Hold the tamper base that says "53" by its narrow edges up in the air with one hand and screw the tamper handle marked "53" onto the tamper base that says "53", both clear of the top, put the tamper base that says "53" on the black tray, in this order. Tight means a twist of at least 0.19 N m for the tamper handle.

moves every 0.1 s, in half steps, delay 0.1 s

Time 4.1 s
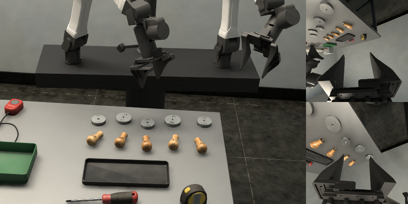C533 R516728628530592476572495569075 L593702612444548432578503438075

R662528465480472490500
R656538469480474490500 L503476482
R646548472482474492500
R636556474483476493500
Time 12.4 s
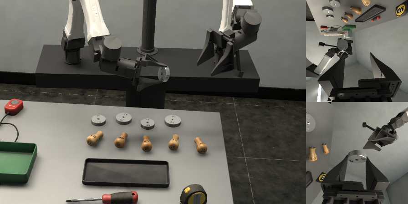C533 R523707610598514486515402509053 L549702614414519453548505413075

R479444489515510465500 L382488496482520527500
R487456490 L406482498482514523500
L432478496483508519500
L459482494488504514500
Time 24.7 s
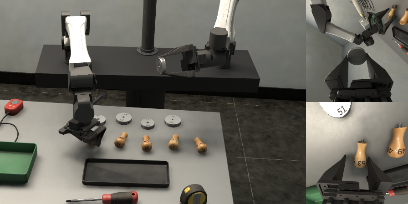C533 R464759583494600496585503447064 L519698608406500465518586452052

R512516492
R512516492
hold
hold
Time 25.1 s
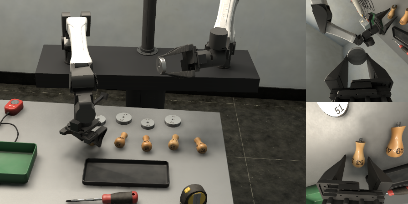C533 R465759582494600496585503447064 L519698608406500465518586452052

hold
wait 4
R507516499501502503460
R505516498501502503460
R507516499501502503460
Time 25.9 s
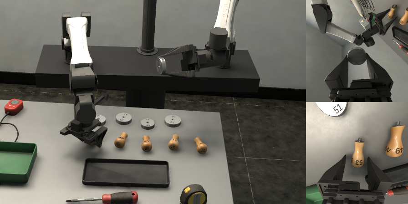C533 R466759582494600496585503447041 L519698608406500465518586452052

R505516498501502503466
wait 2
R507500494498502499500
R507472488488502497500
R511446483482502492500
R512420481475504487500
R516394483468506482500
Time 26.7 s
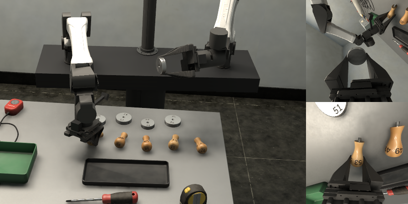C533 R466759583494600495584502446033 L519698608406500465518586452052

R518370482460510477500
R528362486456514471500
R542368494454516464500
R552380500455518457500
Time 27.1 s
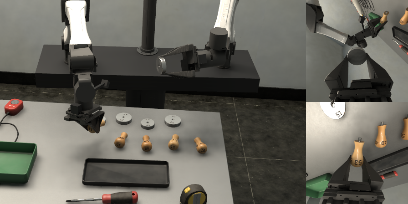C533 R467745583501598482583489445033 L519698608406500465518586452052

R561390504456518454500
R565394505455518451500
R566392502454518450500
R565390501454518448500
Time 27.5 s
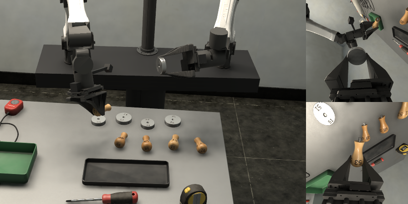C533 R472733587515593466575467442033 L519698608406500465518586452052

R565384501452518448500
R563382500452520448500
R562380502452520448500
R559380503452522448500
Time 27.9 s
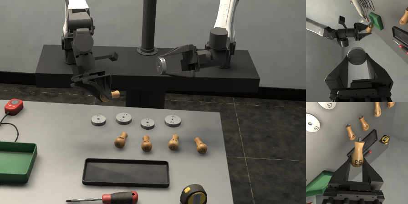C533 R478722589528582449562444445033 L519698608406500465518586452052

R555380499452522450500
R552380500452524450500
R551384502454524450500
R556390506455524451500
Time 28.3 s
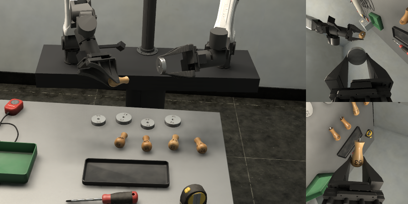C533 R484710592537565433545425452033 L519698608406500465518586452052

R561402510456524454500
R564414512458522456500
R564430512462520460500
R557456504471520466500
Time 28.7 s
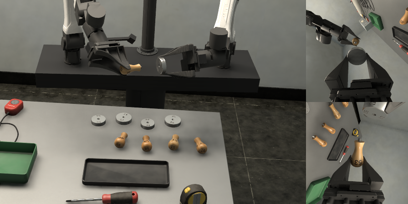C533 R493701596541547422528412462033 L519698608407500465518586452052

R544486494480518474500
R529500488488516482500
R515506485
hold
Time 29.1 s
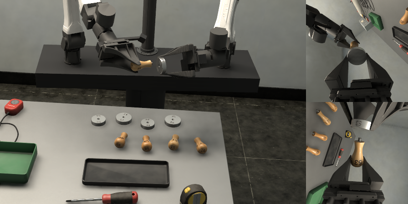C533 R501699597541536416517407468033 L519698608407500465518586452052

hold
hold
hold
hold
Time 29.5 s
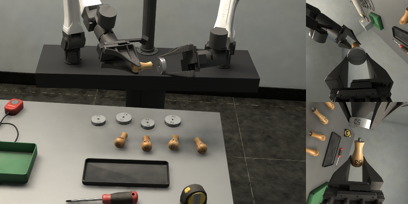C533 R501699595540535415515406469033 L519698608407500465518586452052

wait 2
R505514498502504496500
R510520498502506494500
R515524500505508493500
R518528503506510492500
R518526503506512492500
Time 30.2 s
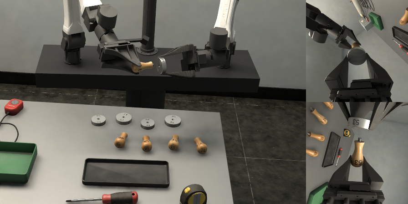C533 R501699595539534415513406468033 L519698608407500465518586452052

R514522502504512491500
hold
hold
hold
